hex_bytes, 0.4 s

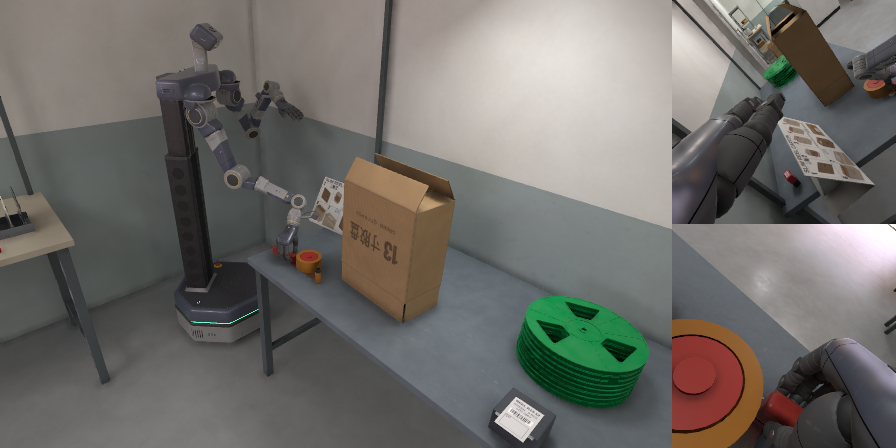R -168 965 1525, 12 99 -8, -55 -1 -84, 16, tips 16 31 124, 21 63 125, 4 62 125, -12 60 121, -28 60 109. L -239 554 2146, 19 95 -24, -58 30 76, 30, tips 55 -104 74, 26 -143 96, 4 -154 102, -18 -145 97, -40 -122 85. Base. Camera 996, 1 46 89, 100 -2 0

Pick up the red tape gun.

8328667A182C779644FBE8008008008067F3801800800800800800800800800800800800800800800800B18800800800800800800800800800800800800800800800800800800
